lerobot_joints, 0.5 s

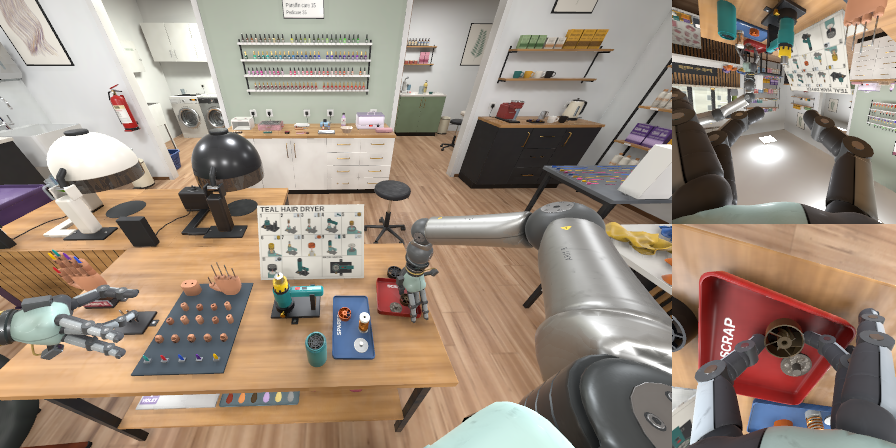R joints 90 62 -123 85 -58 3 -61, 488 -472 22, -2 0 -100, -100 8 2, 40, tips 0 -29 144, 23 85 143, 0 29 147, -23 78 145. L joints 82 71 -92 88 -32 55 -38, 583 266 294, 17 -92 -35, 98 18 0, 44, tips 0 31 145, 23 -101 131, 0 -30 147, -23 -101 131. Torso joints 766. Base. Head -24 36. Camera 135 -35 728, 74 -32 -59, -40 -92 0
{"right_j1.pos": 89.9, "right_j2.pos": 61.8, "right_j3.pos": -122.6, "right_j4.pos": 85.2, "right_j5.pos": -58.1, "right_j6.pos": 2.7, "right_j7.pos": -61.4, "right_grip.pos": 32, "right_thumb_x.pos": 0.0, "right_thumb_y.pos": -29.3, "right_thumb_z.pos": 144.1, "right_index_x.pos": 23.0, "right_index_y.pos": 84.6, "right_index_z.pos": 142.7, "right_middle_x.pos": 0.0, "right_middle_y.pos": 28.5, "right_middle_z.pos": 146.9, "right_ring_x.pos": -23.0, "right_ring_y.pos": 78.2, "right_ring_z.pos": 145.1, "left_j1.pos": 81.5, "left_j2.pos": 70.6, "left_j3.pos": -91.9, "left_j4.pos": 87.8, "left_j5.pos": -31.7, "left_j6.pos": 54.8, "left_j7.pos": -37.7, "left_grip.pos": 35, "left_thumb_x.pos": 0.0, "left_thumb_y.pos": 31.4, "left_thumb_z.pos": 144.9, "left_index_x.pos": 23.0, "left_index_y.pos": -101.1, "left_index_z.pos": 130.6, "left_middle_x.pos": 0.0, "left_middle_y.pos": -30.1, "left_middle_z.pos": 146.9, "left_ring_x.pos": -23.0, "left_ring_y.pos": -100.8, "left_ring_z.pos": 130.8, "t1.pos": 766.2, "forward.pos": 0.0, "left.pos": 0.0, "turn_left.pos": 0.0, "pan.pos": -23.7, "tilt.pos": 36.3}

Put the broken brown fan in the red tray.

{"right_j1.pos": 92.1, "right_j2.pos": 63.1, "right_j3.pos": -122.0, "right_j4.pos": 87.2, "right_j5.pos": -60.8, "right_j6.pos": 2.5, "right_j7.pos": -61.0, "right_grip.pos": 55, "right_thumb_x.pos": 0.0, "right_thumb_y.pos": -44.8, "right_thumb_z.pos": 144.2, "right_index_x.pos": 23.0, "right_index_y.pos": 97.8, "right_index_z.pos": 133.7, "right_middle_x.pos": 0.0, "right_middle_y.pos": 42.5, "right_middle_z.pos": 146.2, "right_ring_x.pos": -23.0, "right_ring_y.pos": 99.0, "right_ring_z.pos": 132.2, "left_j1.pos": 81.5, "left_j2.pos": 70.7, "left_j3.pos": -91.9, "left_j4.pos": 87.9, "left_j5.pos": -31.7, "left_j6.pos": 54.8, "left_j7.pos": -37.7, "left_grip.pos": 35, "left_thumb_x.pos": 0.0, "left_thumb_y.pos": 31.4, "left_thumb_z.pos": 145.0, "left_index_x.pos": 23.0, "left_index_y.pos": -103.3, "left_index_z.pos": 128.4, "left_middle_x.pos": 0.0, "left_middle_y.pos": -30.0, "left_middle_z.pos": 147.0, "left_ring_x.pos": -23.0, "left_ring_y.pos": -103.1, "left_ring_z.pos": 128.6, "t1.pos": 766.2, "forward.pos": -0.1, "left.pos": -0.1, "turn_left.pos": 0.0, "pan.pos": -23.5, "tilt.pos": 36.3}
